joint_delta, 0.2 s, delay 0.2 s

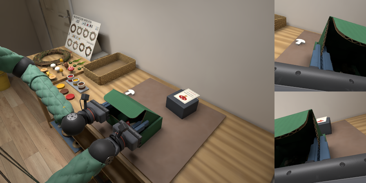R joints -27 5 14 124 14 -13 -1, 563 -417 122, 99 -14 -6, -14 -99 -3, 2. L joints 44 9 -100 103 -45 -95 95, 586 -228 122, 99 -9 -7, -9 -100 2, 2. Torso joints 862. Base. Camera 151 -694 643, 64 49 -59, 60 -80 0

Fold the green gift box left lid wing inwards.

R500497501501497495498498 L500501501501501505504514 B500500500
